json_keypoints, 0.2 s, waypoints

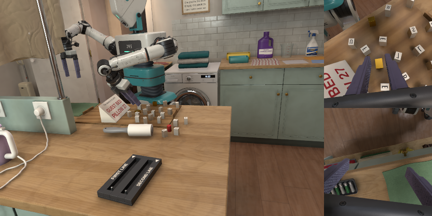R 374 -343 174, 0 0 -100, 0 100 0, 128. L 394 252 69, -57 7 -82, 13 99 0, 32. Base. Camera 1181 1081 433, -72 -60 -34, -61 79 -8
{"right": {"points": [374.1, -343.2, 293.5, 374.1, -417.2, 173.5, 374.2, -269.2, 173.5]}, "left": {"points": [462.9, 243.1, 167.5, 397.7, 277.8, 69.5, 391.1, 226.2, 69.4]}, "base": [0.0, 0.0, 0.000]}

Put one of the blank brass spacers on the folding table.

{"right": {"points": [373.9, -343.5, 293.5, 373.8, -417.5, 173.5, 373.9, -269.5, 173.5]}, "left": {"points": [463.9, 244.2, 159.5, 398.3, 278.3, 61.5, 392.2, 226.6, 61.4]}, "base": [-0.1, -0.1, 0.000]}
